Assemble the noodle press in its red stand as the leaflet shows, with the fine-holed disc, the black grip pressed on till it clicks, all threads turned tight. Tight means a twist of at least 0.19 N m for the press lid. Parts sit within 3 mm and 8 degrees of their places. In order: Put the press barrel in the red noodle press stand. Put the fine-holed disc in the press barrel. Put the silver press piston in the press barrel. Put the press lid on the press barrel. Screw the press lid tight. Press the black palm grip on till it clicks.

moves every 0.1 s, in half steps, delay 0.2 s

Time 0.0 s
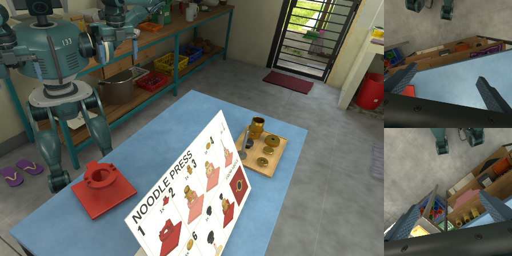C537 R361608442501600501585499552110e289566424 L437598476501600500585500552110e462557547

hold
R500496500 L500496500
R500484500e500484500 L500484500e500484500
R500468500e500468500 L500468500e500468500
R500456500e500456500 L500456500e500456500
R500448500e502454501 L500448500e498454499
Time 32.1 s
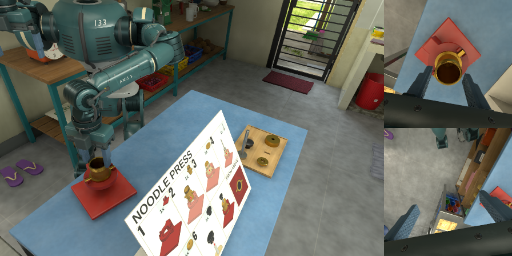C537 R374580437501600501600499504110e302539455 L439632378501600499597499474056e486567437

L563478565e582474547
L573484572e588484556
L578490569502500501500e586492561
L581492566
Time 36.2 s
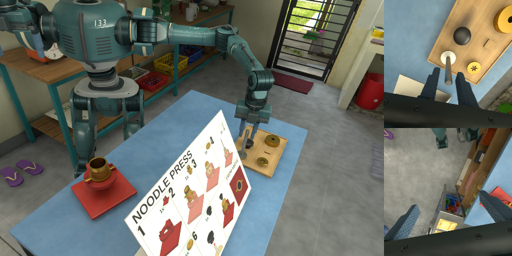C537 R374580437501600500600499504110e302539455 L557638423501600500597499474030e538576496

hold
hold
hold
L500488500
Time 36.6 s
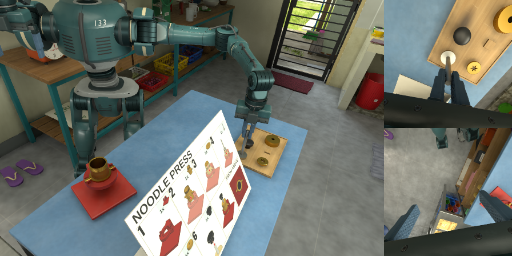C537 R374580437501600501600499504110e302539455 L557638423501600500597499474012e538576496

L500470500
L494442500
L484416498
L468402494
L451404489
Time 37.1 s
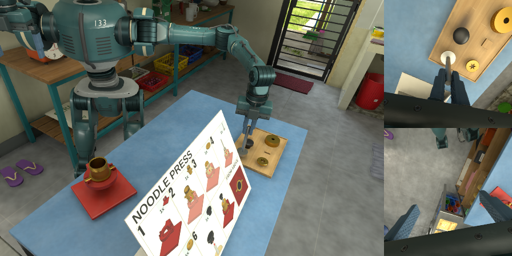C537 R374580437501600501600499504110e302539455 L556630423501600500597499475012e538574497

L435414485
L421428482
L410440478e491470473
L403452475e489468468
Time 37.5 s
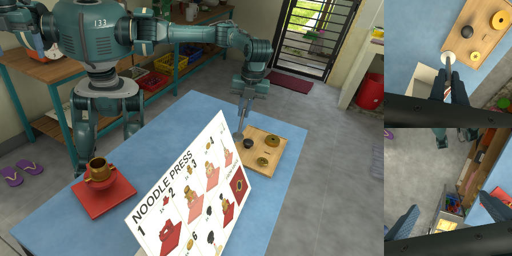C537 R374580437501600501600499504110e302539455 L547613421501600500597499475012e537572495

L401462472e486468460
L398472469502500501500
L397478466
L396484464
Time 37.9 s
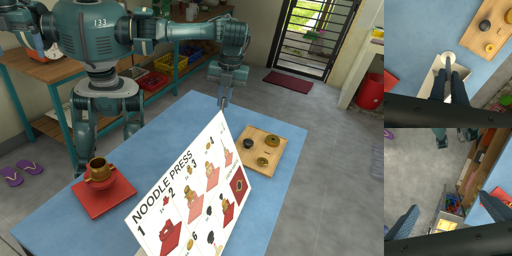C537 R374580437501600500600499504110e302539455 L527602416501600500597499475012e535566489

L397490462
L398494460e465470446
L398498460
L398498460
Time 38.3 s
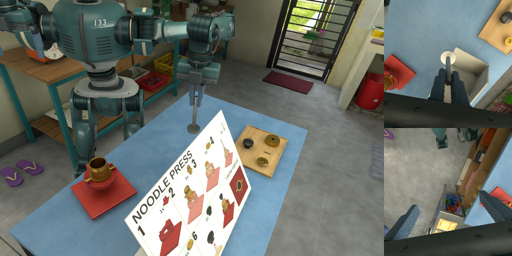C537 R374580437501600501600499504110e302539455 L505599408501600500597499475012e530560477

L396500459
L398500458e444480440
L399500456e438482439
L400500454497500501500e432484439
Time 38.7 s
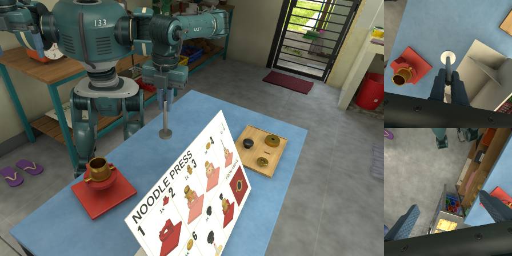C537 R374580437501600500600499504110e302539455 L483599400501600500597499475012e520555464

L401502451e425488440
L402502449e417492442
L408504451e415498448
L415504454
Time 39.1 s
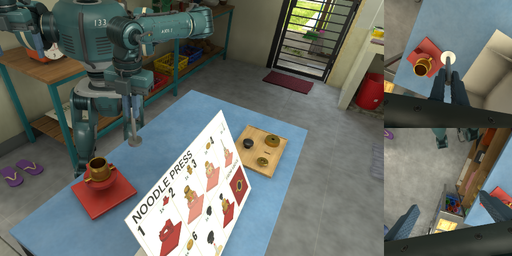C537 R374580437501600500600499504110e302539455 L461600390500600500597500475012e505552451

L432506460
L448508467
L468512479
L487518490
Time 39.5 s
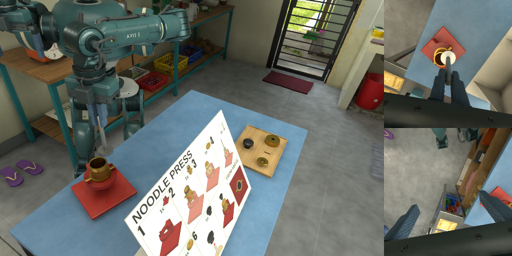C537 R374580437501600501600499504110e302539455 L443601381500600500597500475012e488552441

L499516497
L502508501
hold
hold
